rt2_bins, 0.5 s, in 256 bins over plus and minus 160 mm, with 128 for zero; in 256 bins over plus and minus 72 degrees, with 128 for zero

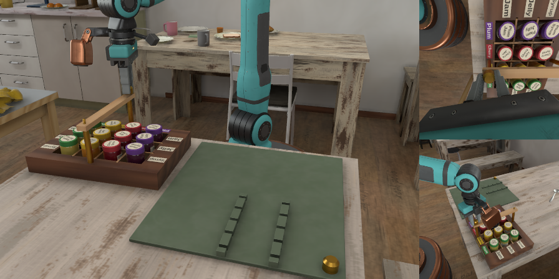R 578 -173 160, 0 0 -100, 92 39 0, 24. Camera 1388 472 467, -82 -40 -42, -44 90 -1

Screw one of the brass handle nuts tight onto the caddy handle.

0 127 128 128 128 128 27 213
